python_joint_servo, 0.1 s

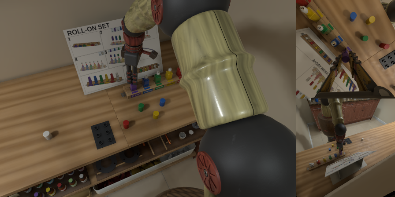R joints -36 30 30 74 1 46 -61, 562 392 104, -1 1 -100, -99 -12 1, 23. Torso joints 302. Base. Camera 11 172 796, 55 14 -82, 33 -94 6
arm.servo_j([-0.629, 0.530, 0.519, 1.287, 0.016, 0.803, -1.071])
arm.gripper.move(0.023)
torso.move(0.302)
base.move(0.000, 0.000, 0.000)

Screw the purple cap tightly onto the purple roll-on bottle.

arm.servo_j([-0.629, 0.530, 0.519, 1.288, 0.010, 0.799, -0.568])
arm.gripper.move(0.014)
